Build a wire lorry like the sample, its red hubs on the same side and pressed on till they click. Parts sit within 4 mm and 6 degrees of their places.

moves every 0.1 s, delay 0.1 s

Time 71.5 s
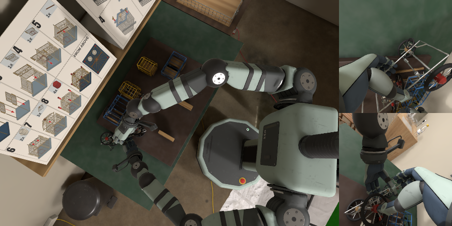C580 R458738264500600500429500429068t513499604i518579605m504579605r490580602e540672307 L448757263451504587499400504061t512500605i517423606m504431605r489428602e522696184

R503505499
R503505500
R503506500
R502508499
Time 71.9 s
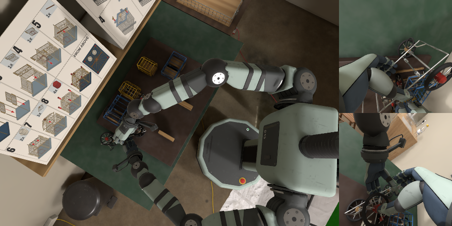C580 R458739264499600500429499429068t512498604i518579605m504579605r490580602e539672307 L448757263451504587499400504061t513500605i517423606m504431605r489428602e522696184

R502510499
R503512500
R503513500t501503501
R503515500t501504501
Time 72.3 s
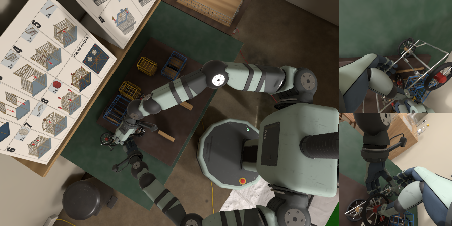C580 R458740263499600501429500430070t512497604i518579605m504579605r490580602e539673306 L448757263451504587499400504061t513500605i517423606m504431605r489428602e522696184

R502516500
R501500500500500500500t501506501
R502500500499500500500
Rt502505501
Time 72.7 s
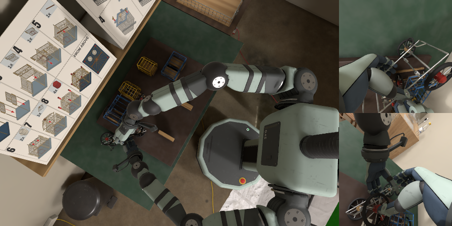C580 R458739263500600502429502430068t512499604i518579605m504579605r490580602e539673304 L448757263451504587499400504061t513500605i517423606m504431606r489428602e522696185

hold
hold
Rt501505501 Lt498486501i501508501
R502502499
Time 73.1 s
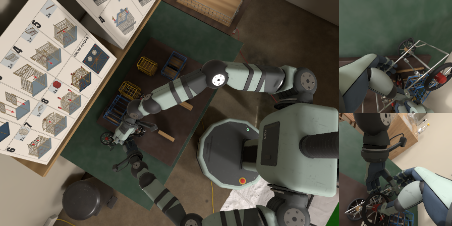C580 R458739264500600501429500430068t513499604i518579605m504579605r490580602e539673306 L448757263451504587499400504061t513500605i517423606m504431606r489428602e522696184

R503500499
R503496499
R503489501499500501500t500503501
R503482505499500503500t500501500
